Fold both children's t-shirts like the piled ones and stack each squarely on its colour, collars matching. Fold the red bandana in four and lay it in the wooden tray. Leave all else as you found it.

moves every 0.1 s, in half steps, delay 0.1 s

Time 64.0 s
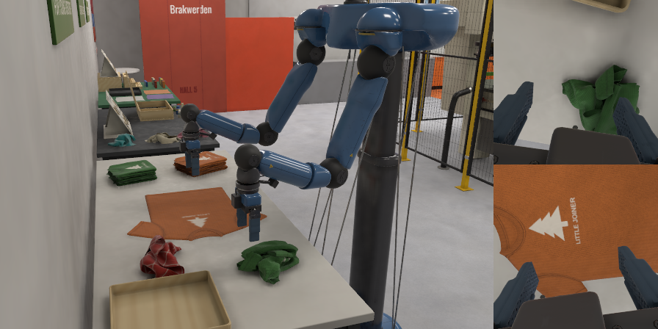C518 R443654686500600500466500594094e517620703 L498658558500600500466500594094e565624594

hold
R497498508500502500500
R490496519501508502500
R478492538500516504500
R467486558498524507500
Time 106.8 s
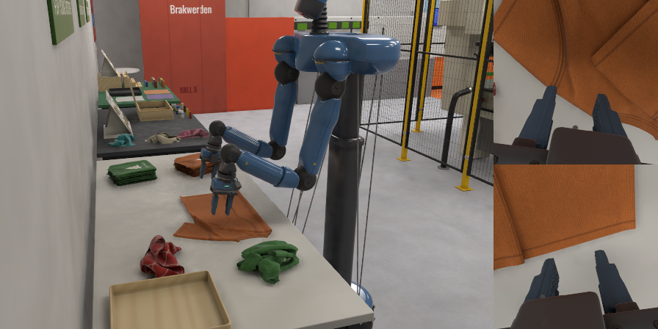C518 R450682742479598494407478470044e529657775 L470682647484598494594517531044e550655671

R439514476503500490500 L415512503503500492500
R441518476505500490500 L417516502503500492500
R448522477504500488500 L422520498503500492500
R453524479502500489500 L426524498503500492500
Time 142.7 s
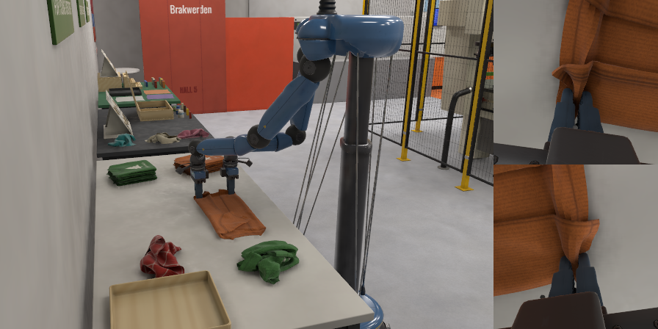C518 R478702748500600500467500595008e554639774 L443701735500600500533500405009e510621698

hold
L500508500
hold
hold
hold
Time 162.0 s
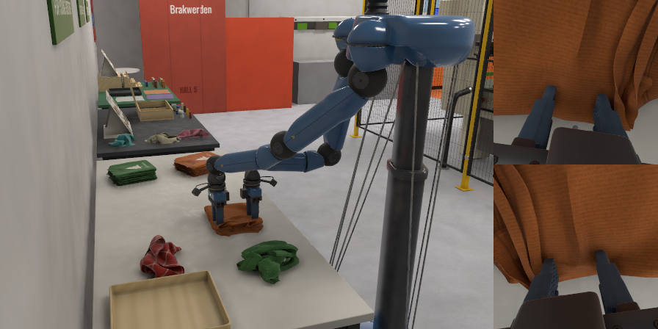C518 R503700675502600493468507595051e580639695 L469699664502600493533493406051e529610628

R504500488500500500511 L506502487499500498511
R504500488 L505502485
R504500488500500500511 L506500487500500500512
R504500488 L507500484
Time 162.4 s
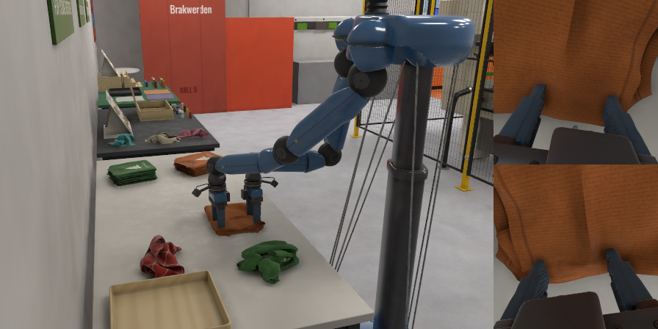C518 R504700672502600493468507595074e580639695 L470699661502600494532493406074e532614625

R504498488499500498511 L505502485498500501511
R504498488 L506502487
R504500488 L506500487
R504500488 L505500485
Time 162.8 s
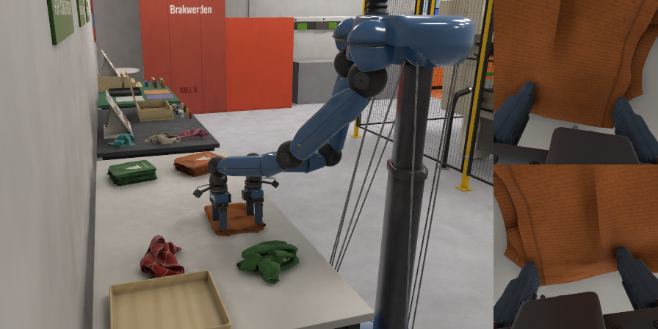C518 R505699670503600493468507595090e580639695 L471699658502600493532493406090e535617623

R504500488 L506500487499500498500
L505502492
R501500497
hold
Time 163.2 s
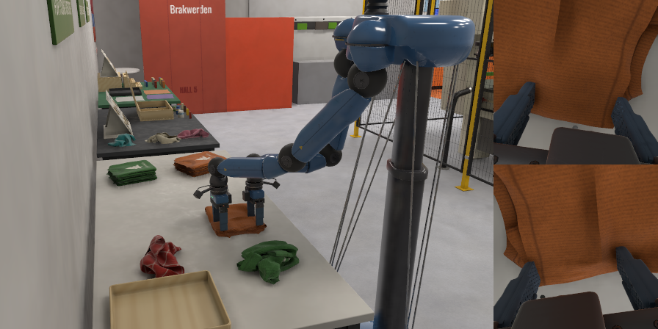C518 R506699668503600493468507595090e581639694 L471699656502600494532493406090e536619621

hold
R500496500500500500497 L501496497500500500497
R500492500501500502494 L501492497500500500493
R501488497 L500488496
R505484496503498501490 L502486495501500502490
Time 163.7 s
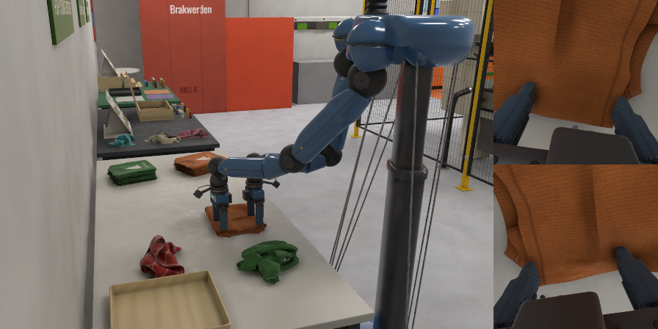C518 R506698668502600494468507595089e581639694 L471698656502600494532493406090e537620620

R506488493504498500490 L503490490504500500491
R506494489505500502482 L503494486507500502482
R508498486508500503500 L504496483507500502500
R507500484507500502500 L507500484505500502500
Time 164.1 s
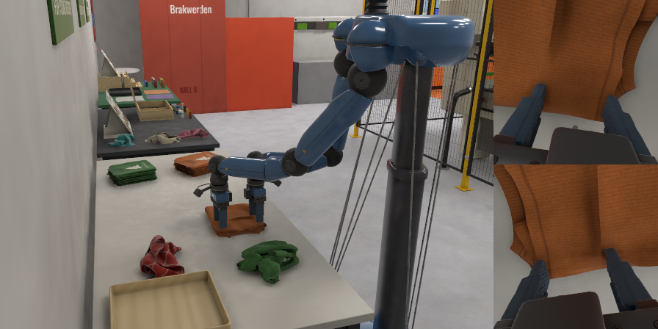C518 R507696666501600496467504594061e582639694 L472696654501600497532497405062e539623617

R505504490 L505506490
R502510495 L502512495
R501514497500500500500 L499514498
R500510500500500500497 L500510500500500500497
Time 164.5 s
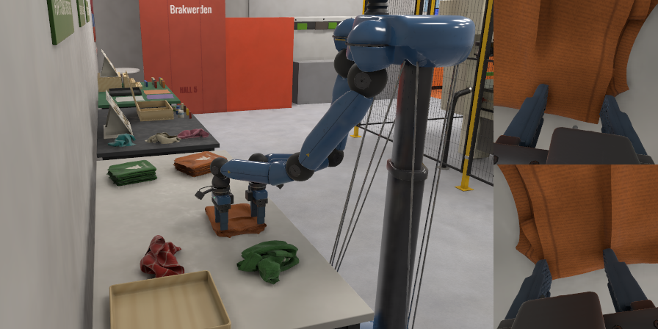C518 R508697664500600500467500595061e582639693 L473697652500600499532499405062e542625615

R500504500500500500496
R500502500500500500508
hold
hold
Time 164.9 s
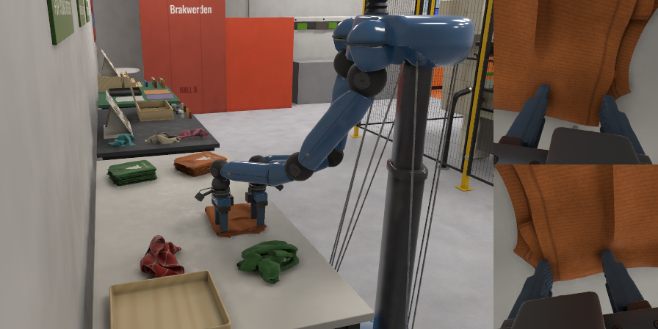C518 R508699664500600500467500595058e582639693 L473699652500600499532499405059e542625615

L500500500
hold
hold
hold
R502502499501500502500 L498498505
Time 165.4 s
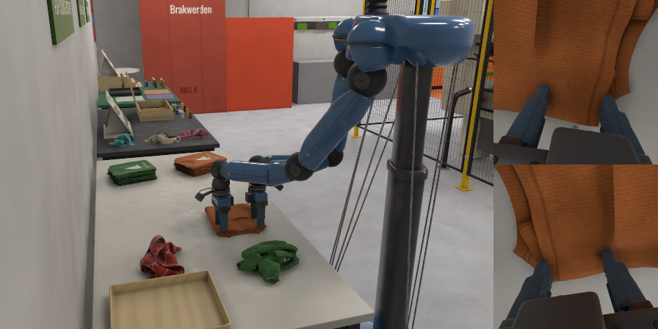C518 R508699664500600500467500595059e582639693 L473699652500600499532499405059e542625615

R502504499 L495496510502498499500
R502504499 L495496510
L497500510
L498504507
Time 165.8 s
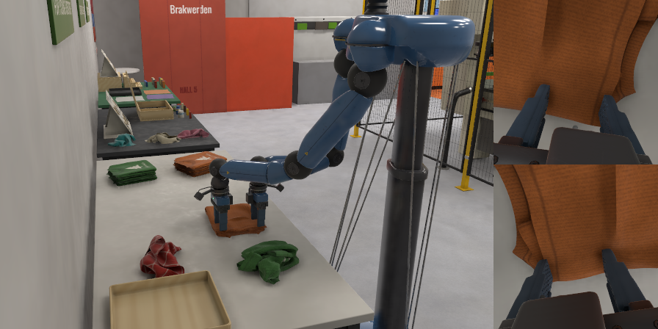C518 R508699664499600500467500595059e583639693 L472698654500600500533500406059e541624616

L501508502
hold
L500502500
hold
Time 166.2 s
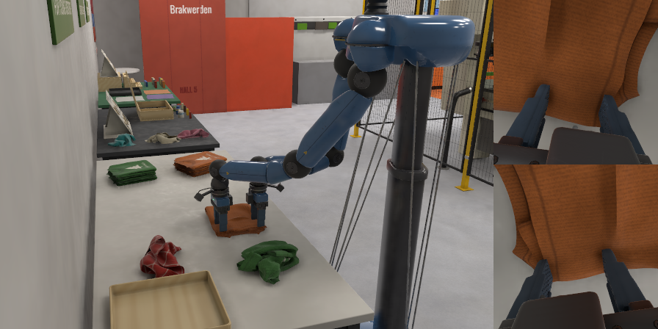C518 R508699664499600500467500595059e583639693 L472699654500600500533500406059e540623616

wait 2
R500502500 L500504500
R500504500 L500508500
R500506500 L500508500
R500506500 L502508499
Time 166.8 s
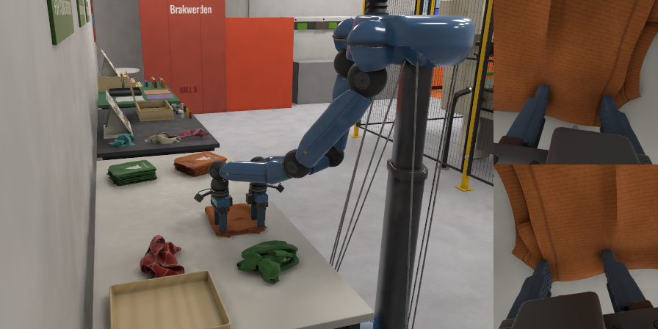C518 R508700664499600500467500595059e583639693 L472700654500600500533500406059e540623617

R500506500 L502508499
R500508500
hold
R500506500500500500493 L500508500500500500494
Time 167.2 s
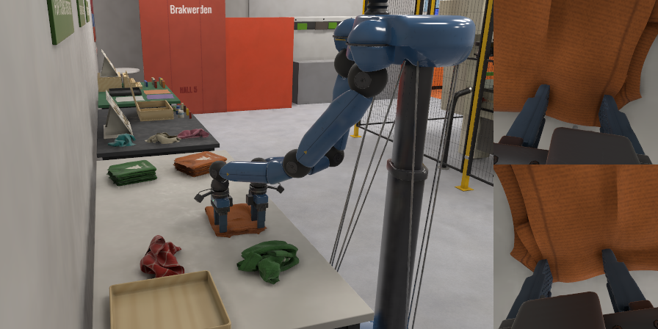C518 R508701664499600500467500595059e582639693 L472700654500600500533500406059e540623617

hold
R500508500 L502508499
R500508500499500498504 L502510499
R500508500
L501508497
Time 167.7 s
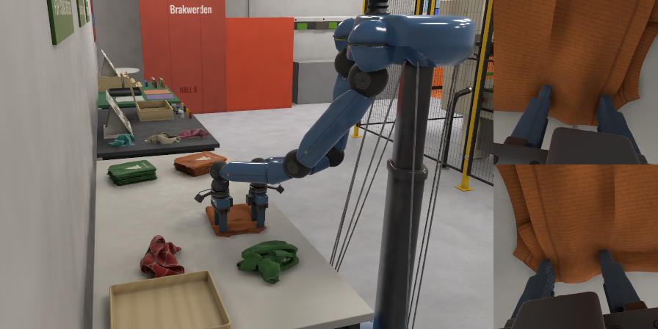C518 R508701664499600500467500595053e582639693 L472701655499600501533501406053e540623616

R501508502502500499494 L501508497497500499494
L501510497
R500510500500500500493
R500510500499500498504
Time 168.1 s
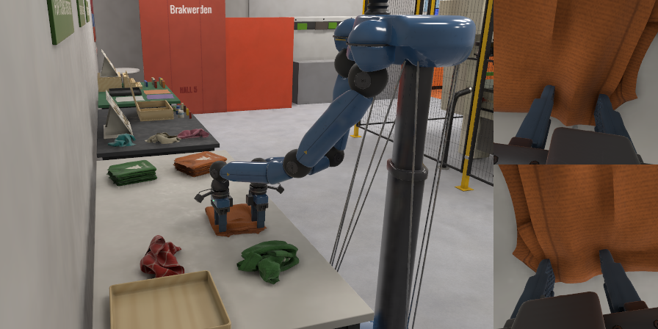C518 R508701664499600500467499595053e582639693 L472701655499600501533501406048e540623617

R501508502501500497510
hold
R501510502500500500493 L501510497499500498493
R501510502500500500490
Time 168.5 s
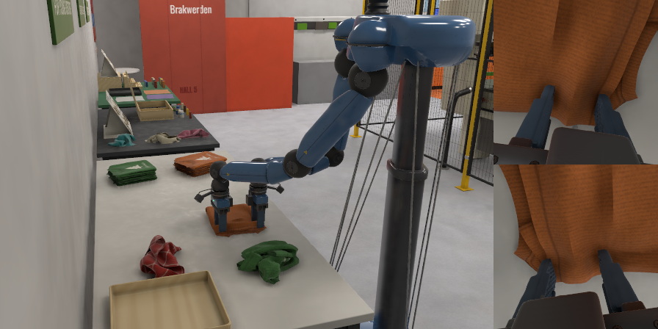C518 R508701664499600500467500595057e582639693 L472701655499600501533501406048e540623617

hold
L501508497
hold
L501510497
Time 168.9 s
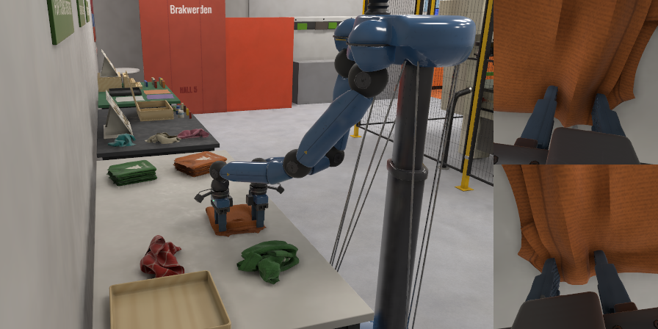C518 R508701664498600500467500595042e583639693 L472701655499600501533501406042e540623617

R501508502501500497492 L501510497497500499493
hold
R501510502
L503510497
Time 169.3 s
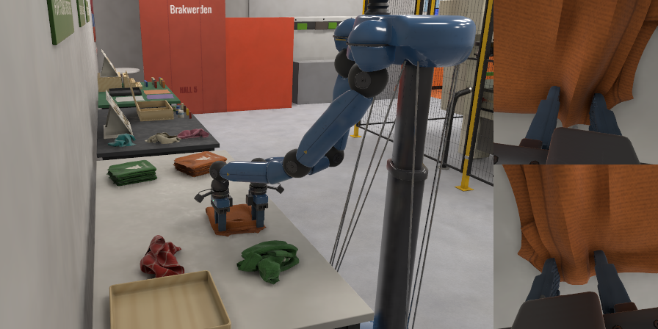C518 R508701664499600500467500595041e582639693 L471701655499600501533501406036e539623617

hold
hold
R501510502500500500493 L501510497499500498492
L501512497
R501508502
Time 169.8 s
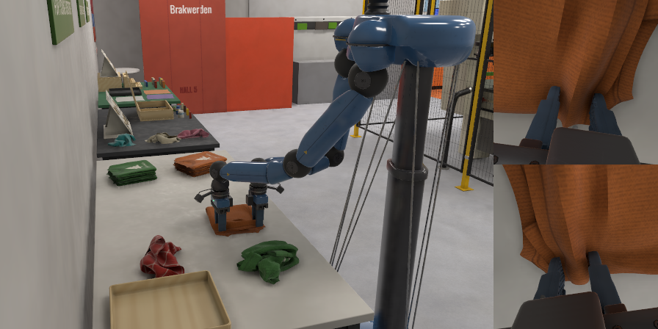C518 R508701664499600500467500595030e582639693 L471701655499600501533501406036e539623617

R501508502501500497500 L503510497
R498502501500500500500 L498502501500500500490
L496502501500500500490
R498504501 L498504501500500500508
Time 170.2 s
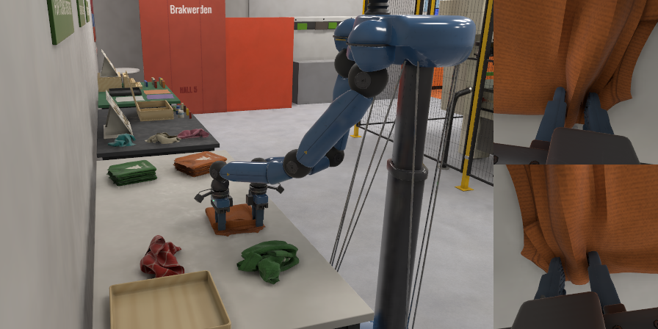C518 R508701664498600500467500595029e583639693 L471700655499600501533501406023e540623616

hold
hold
L499506498
hold
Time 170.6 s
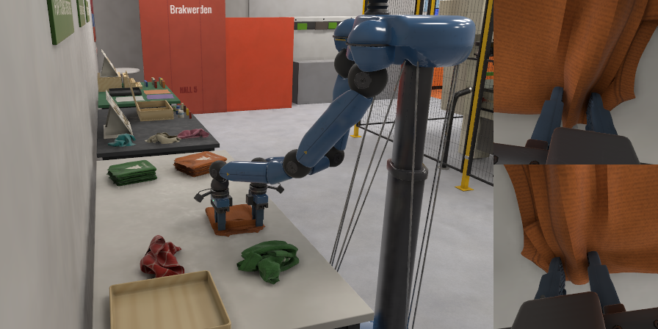C518 R508701664498600500467500595029e583639693 L471700655499600501533502406031e540623617

hold
R500504500500500500497 L500504500499500498490
R500504500500500500496 L500506500499500498490
R498506501500500500509 L499508498500500500490
R498508501
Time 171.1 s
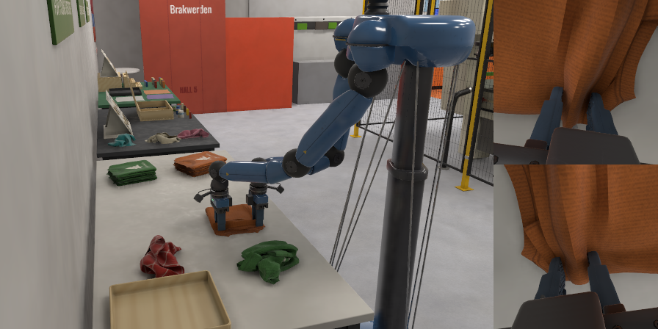C518 R508701663498600499467500595029e583639693 L471700655500600501533501406031e539623617

L501508497500500500490
L501510497500500500497
R501508502
hold
